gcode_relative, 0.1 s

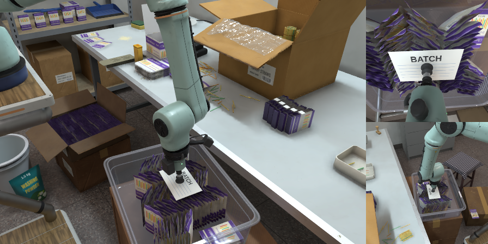R 598 -430 713, 6 -6 -100, 1 -100 6, 0. Camera 234 -959 1328, 48 68 -55, 82 -58 0

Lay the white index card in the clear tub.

G91 G1 X-0.2 Y0.1 Z2.9 A0.0 B0.0 C0.0 S40.0
